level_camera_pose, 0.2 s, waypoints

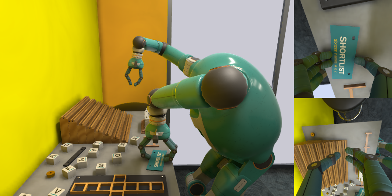R -83 211 1205, -17 99 0, 99 17 1, 11, tips 0 -15 145, 12 13 146, -12 14 146. L 36 411 692, 0 100 1, -98 0 20, 48, tips 0 34 132, 12 -31 131, -12 -31 131. Base. Camera 414, 0 24 97, 100 1 0
R479553551483599500599517501011t500500500i500500500m500500500 L509603423500600501402500520048t500500500i500500500m500500500 B500500500

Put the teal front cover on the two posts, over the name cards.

R479553551485599500599515501011t500501500i500499500 L509601423501600501402501520033t500499501i500502500m500502499
